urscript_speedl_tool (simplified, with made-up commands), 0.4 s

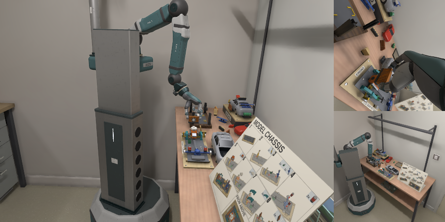R 160 419 1157, -2 88 -47, 100 1 -2, 32, tips 15 15 124, 15 78 126, 6 45 63. Base. Camera 539, 1 32 95, 100 -3 0

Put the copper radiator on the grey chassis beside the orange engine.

speedl(in_tool([0.021, -0.002, 0.043, 0.00, 0.00, 0.00]), a=5)
rq_move(212)
set_thumb([0.000, 0.000, 0.000])
set_index([0.000, 0.000, 0.000])
set_middle([0.000, 0.000, 0.000])
set_base([0.000, 0.000, 0.000])
